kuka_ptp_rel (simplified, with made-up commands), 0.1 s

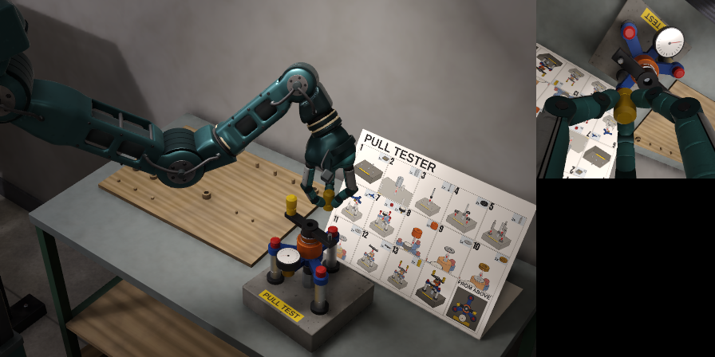R joints 43 50 79 -28 -98 -145, 455 -420 304, 1 0 -100, 0 100 0, 14, tips 0 -16 152, 13 7 152, -14 8 152. Torso joints 834. Base. Camera -565 -1063 1271, 63 49 -61, 61 -79 -1

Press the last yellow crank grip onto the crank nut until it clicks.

PTP_REL {A1 0.58, A2 0.33, A3 -0.22, A4 -0.46, A5 0.09, A6 -0.14}
GRIP(0.0)
